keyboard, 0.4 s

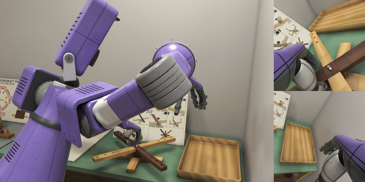R 182 319 935, 0 100 0, 76 0 65, 96, tips 15 -12 123, 21 106 124, 4 106 125, -13 107 122. L -14 628 1278, 4 100 -4, -87 1 -49, 26, tips 15 -24 124, 21 -65 125, 4 -65 125, -13 -65 121. Base. Camera 699, 0 26 97, 100 0 0

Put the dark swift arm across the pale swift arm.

L> r1 z4 thumb 1 31 10 index 0 -19 6 middle 0 -11 4 ring -1 -6 1
